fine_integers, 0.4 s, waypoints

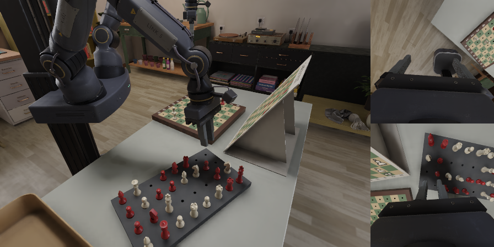R 541 -419 114, 14 -10 -98, -60 -80 0, 24. L 504 308 289, 0 0 -100, 0 -100 0, 110. Base. Camera 492 -877 468, -3 84 -55, 100 2 -2
54128,-41901,11414,29211,-9668,2575,2418,50386,30827,28905,31411,2,-31,11000,0,0,0

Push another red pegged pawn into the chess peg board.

53823,-44253,9932,29191,-9667,2580,2418,50386,30818,28902,31414,1,-16,11000,-12,-6,-4
